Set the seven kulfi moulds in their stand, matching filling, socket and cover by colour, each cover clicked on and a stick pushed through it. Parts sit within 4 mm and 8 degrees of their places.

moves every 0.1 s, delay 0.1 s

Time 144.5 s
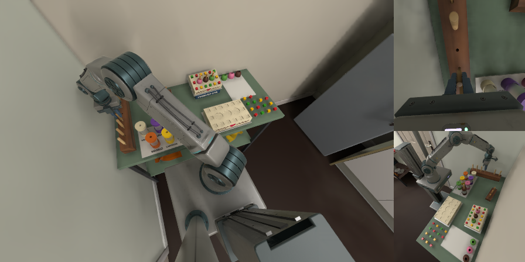C561 R387657361500600501595500532013e456558322

R500465499
R501458499
R510455498
R522456497
R537464494499500499500
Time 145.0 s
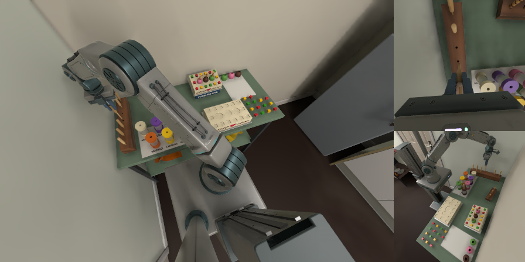C561 R390637360499600501595500532013e461550319

R547476492
R553487491
R555492491
R555496491
R555499490
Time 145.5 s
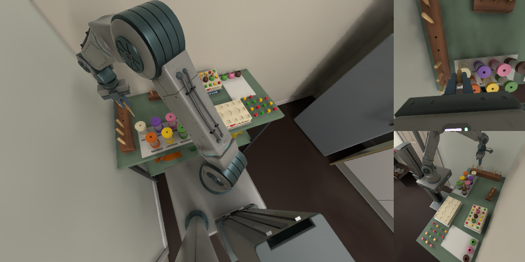C561 R416627356500600500595500532013e480532312

R555500490
R556500491
R556500491
R555500490
R555500490
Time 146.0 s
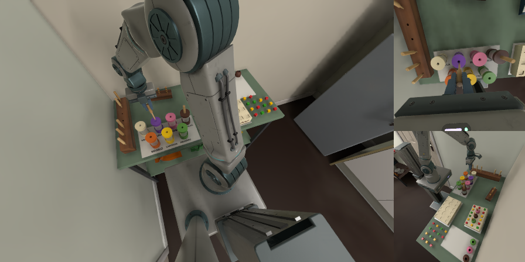C561 R445627351500600500595500532013e498521303

R555500491
R552500491
R548499491
R536500494
R522500496
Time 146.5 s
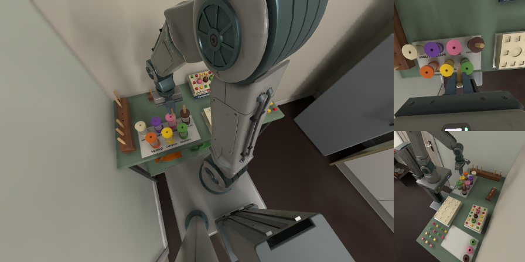C561 R472627346500600500595500532013e514516291

R510500499
hold
hold
hold
hold
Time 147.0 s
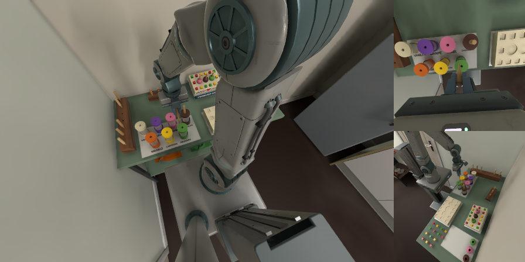C561 R476627345501600500595499532013e517515288

hold
R503502496
R506504492
R508506490
R508508490
R505511494
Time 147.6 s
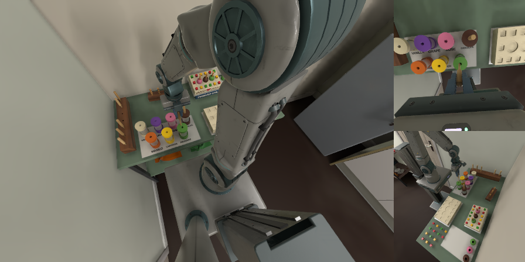C561 R479629342501600500595499532013e518515286

R502513497499500501500
R500518500
R500523500
R499527499
R499528499
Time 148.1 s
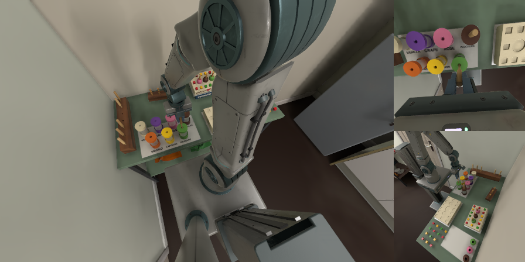C561 R479638341500600500595500532013e515515290

R500526500500499500500
R500523500
R500517499
R500512499
R500507499
